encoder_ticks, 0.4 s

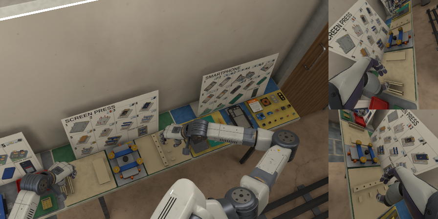R joints 60 65 -81 118 62 -44 14, 476 -199 119, 0 0 -100, 72 70 0, 37, tips 15 21 124, 24 73 125, 7 73 125, -10 40 66, -22 39 59. L joints 26 64 -37 110 80 -57 -25, 479 265 119, 0 0 -100, -57 82 0, 26, tips 15 -26 124, 24 -68 125, 7 -67 125, -10 -41 66, -21 -39 59. Torso joints 813. Base. Camera -12 158 1404, 44 -27 -86, -40 -91 8
2734,2789,1125,3393,2753,1551,2205,37,15,21,124,24,73,125,7,73,125,-10,40,66,-22,39,59,2348,2771,1629,3303,2960,1399,1763,26,15,-26,124,24,-68,125,7,-67,125,-10,-41,66,-21,-39,59,813,0,0,2048

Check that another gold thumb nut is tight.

done
